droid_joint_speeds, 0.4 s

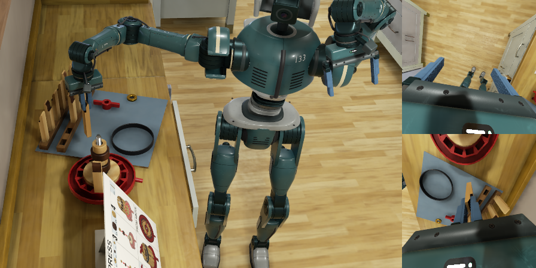R joints 87 111 -73 92 -89 104 -51, 227 -640 1153, 0 -1 -100, 53 -85 1, 9. L joints 153 3 -129 53 -45 111 -139, 458 126 1472, 18 29 -94, 20 -95 -26, 110. Torso joints 503. Base. Camera 1539 -312 2239, -74 4 -67, -1 100 7

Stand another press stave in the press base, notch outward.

[-0.05, -0.48, 0.21, 0.30, 0.09, 0.13, -0.63, 1.00, 0.00, 0.00, 0.00, 0.01, 0.00, -0.01, 0.01, 0.00, 0.002, 0.000, 0.000, 0.000]
